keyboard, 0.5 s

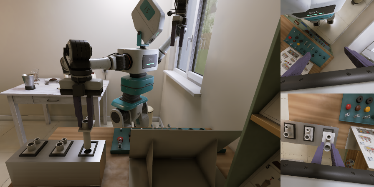R -187 288 465, 0 100 0, 100 0 5, 25. L 246 -7 1023, 0 100 0, 59 0 81, 128. Base. Camera 539, 2 33 94, 100 -5 0

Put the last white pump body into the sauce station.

R> a1 f11 s1 x25
